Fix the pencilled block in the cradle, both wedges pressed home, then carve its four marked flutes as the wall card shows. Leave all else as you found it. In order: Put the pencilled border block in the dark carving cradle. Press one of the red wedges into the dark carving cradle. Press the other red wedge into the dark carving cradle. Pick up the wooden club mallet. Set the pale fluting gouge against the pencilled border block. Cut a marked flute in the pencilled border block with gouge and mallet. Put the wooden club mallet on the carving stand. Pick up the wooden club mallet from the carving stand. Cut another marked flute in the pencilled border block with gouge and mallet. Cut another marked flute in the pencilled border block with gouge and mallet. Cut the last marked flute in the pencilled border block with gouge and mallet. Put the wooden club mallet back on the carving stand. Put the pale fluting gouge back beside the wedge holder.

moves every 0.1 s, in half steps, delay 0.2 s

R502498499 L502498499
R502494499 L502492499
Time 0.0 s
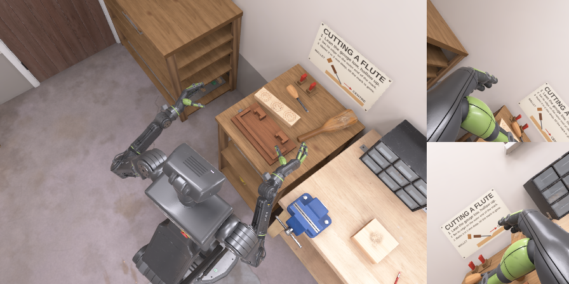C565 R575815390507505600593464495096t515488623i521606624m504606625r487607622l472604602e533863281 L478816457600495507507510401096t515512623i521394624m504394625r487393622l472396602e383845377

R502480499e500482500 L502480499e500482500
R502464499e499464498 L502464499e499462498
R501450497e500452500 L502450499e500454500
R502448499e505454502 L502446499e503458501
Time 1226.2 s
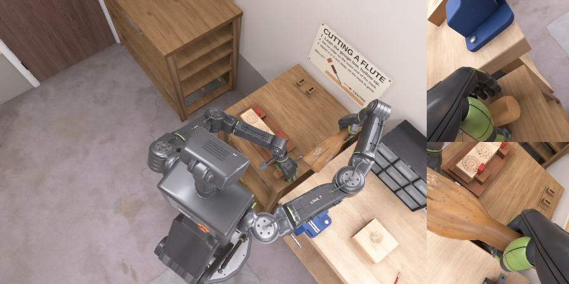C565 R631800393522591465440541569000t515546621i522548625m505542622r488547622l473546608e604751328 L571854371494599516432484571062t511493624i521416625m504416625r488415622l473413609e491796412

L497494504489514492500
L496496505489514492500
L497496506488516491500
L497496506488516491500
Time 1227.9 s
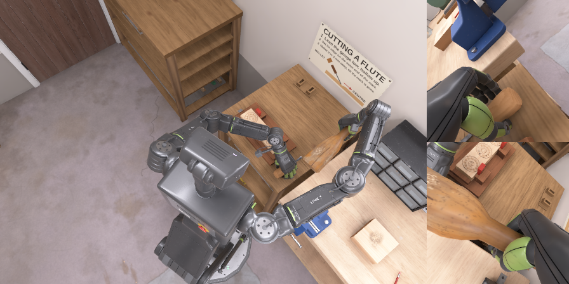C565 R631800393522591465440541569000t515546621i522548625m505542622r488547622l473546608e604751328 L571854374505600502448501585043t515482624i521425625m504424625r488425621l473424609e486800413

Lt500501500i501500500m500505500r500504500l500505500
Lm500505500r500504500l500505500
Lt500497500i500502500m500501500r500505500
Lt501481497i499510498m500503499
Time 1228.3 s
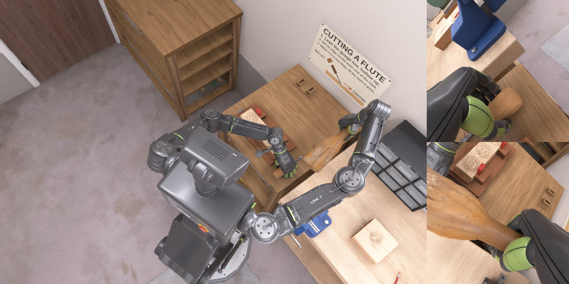C565 R631800393522591465440541569000t515546621i522548625m505542622r488547622l473546608e604751328 L571854374505600502447501585036t515481624i521429626m504430625r488430621l473430609e486800413

Lt503467490i499517495m500506497
Lt504462486i499520494m500510496
Lt503464487i499521494r500505499
Lt503464487i500523493m501512496l500501500
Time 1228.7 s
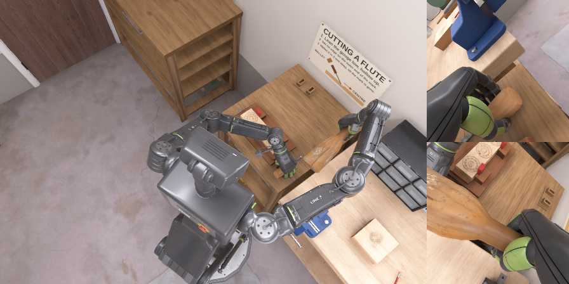C565 R631800393522591465440541569000t515546621i522548625m505542622r488547622l473546608e604751328 L571854374505600502447501585033t515478624i521429625m504431625r488434621l473433609e486800413

Li500524493
Lm501512496r501505499
hold
hold
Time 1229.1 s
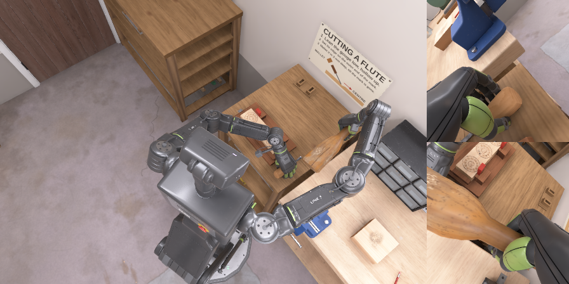C565 R631800393522591465440541569000t515546621i522548625m505542622r488547622l473546608e604751328 L571854374505600502447501585032t516477624i521429626m504431625r487435622l473434609e486800413

L495488498
L492476498499498498500
L490456499497494499500e493480517
L487440498497490499500
L485432497496486500500
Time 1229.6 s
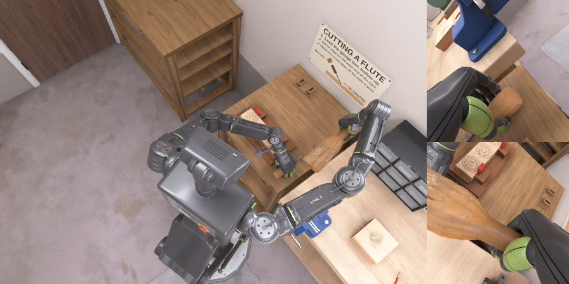C565 R631800393522591465440541569000t515546621i522548625m505542622r488547622l473546608e604751328 L571852373505600502447501585032t516478624i521430626m504431625r488436622l473434609e486799414

L483432498494484501500
L484438500494480501500
L488446502492474502500
L489458506490470503500
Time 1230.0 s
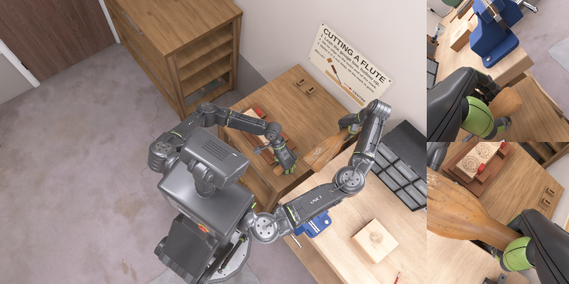C565 R631800393522591465440541569000t515546621i522548625m505542622r488547622l473546608e604751328 L568839373505600499439504579032t516478624i521430626m504431625r488436622l473434609e483794419

L491466509489466501500
L492470511489464501500t502463486i499522493r500506498
L491472509488464502500
L491472509488464502500e479492511
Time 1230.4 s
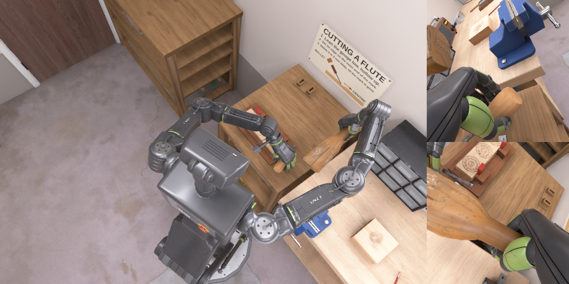C565 R631800393522591465440541569000t515546621i522548625m505542622r488547622l473546608e603751328 L567830374504600493423507564032t516478624i521430626m504431625r488436622l473434609e478791423

L491472509488464502500e481492510
L492474511489466501500e482494509
L493478513489466501500
L495482516489466501500
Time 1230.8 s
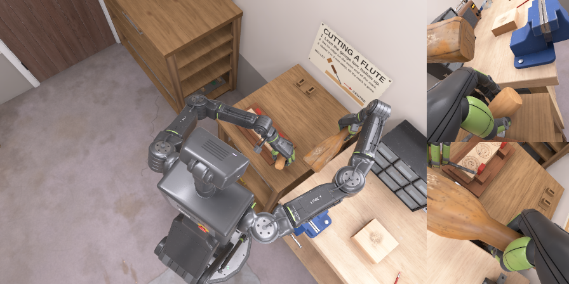C565 R631800393522591465440541569000t515546621i522548625m505542622r488547622l473546608e604751328 L566824376505599485409511540032t516478624i521430626m504431625r487436622l473434609e474790425

L497486520488464502500
L501490527488464502500
L503492530489464501500
L504494529489464501500
